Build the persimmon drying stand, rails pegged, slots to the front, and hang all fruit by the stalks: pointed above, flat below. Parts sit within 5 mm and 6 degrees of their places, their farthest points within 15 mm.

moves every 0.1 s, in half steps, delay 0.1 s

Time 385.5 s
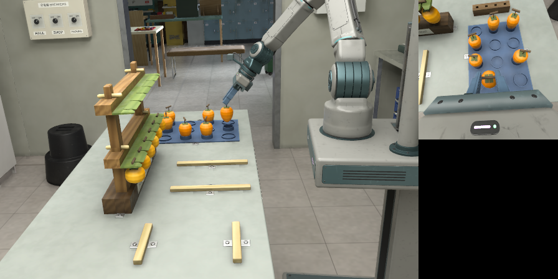C521 R507615640438579502505501600030e604505617

R487442398499486502500
R487442398500486500500
R484442398500486500500
R484442398500486500500
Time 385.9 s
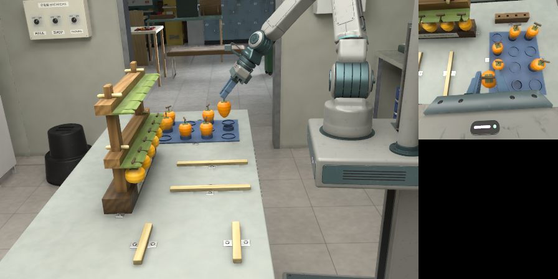C521 R504601617438579496495501600030e604496604

R487442400499486502500
R485444399500486500500
R479448397498488499500
R474452397498490499500
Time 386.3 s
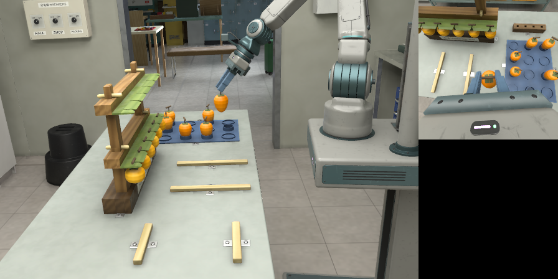C521 R502591599439578491486500599030e605489590

R469454396500492500500e489478429
R465458398500494500500e482480428
R462464395500494500500e477484431
R457470396
